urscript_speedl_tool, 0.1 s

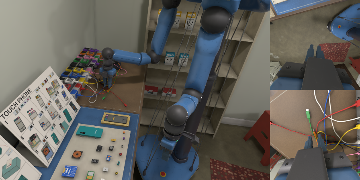R -125 728 1135, 0 100 0, -93 0 36, 21. L 186 679 543, 0 100 0, 49 0 87, 13. Base. Camera 792, 4 55 83, 100 -8 0

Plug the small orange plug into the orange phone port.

speedl(in_tool([-0.035, 0.001, 0.074, 0.00, 0.00, -0.26]), a=5) # right
rq_move(220) # right
speedl(in_tool([0.000, 0.000, 0.000, 0.00, 0.00, 0.00]), a=5) # left
rq_move(219) # left
set_base([0.000, 0.000, 0.00])
